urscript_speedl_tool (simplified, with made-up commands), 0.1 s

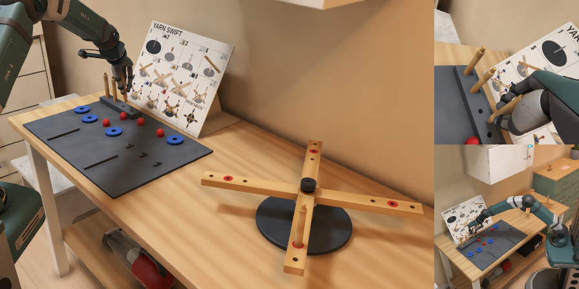R -298 553 1340, 0 100 0, 26 0 97, 6, tips 16 36 124, 24 58 125, 6 55 125. Base. Camera 655, 1 49 87, 100 -1 0

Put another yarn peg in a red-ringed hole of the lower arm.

speedl(in_tool([-0.182, -0.149, -0.033, 0.04, 0.00, 0.26]), a=5)
rq_move(255)
set_thumb([0.000, 0.000, 0.000])
set_index([0.000, 0.000, 0.000])
set_middle([0.000, 0.000, 0.000])
set_base([0.000, 0.000, 0.00])
